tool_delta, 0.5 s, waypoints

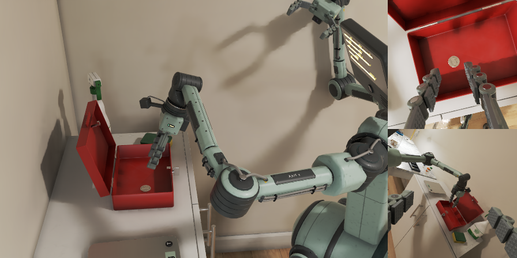R 341 416 1319, -61 12 -78, -74 -42 52, 116. L -114 698 1013, -39 92 -1, -2 0 100, 42. Camera 816, 0 51 86, 100 0 0

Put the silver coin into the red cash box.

R500500500 L482501447500500500500
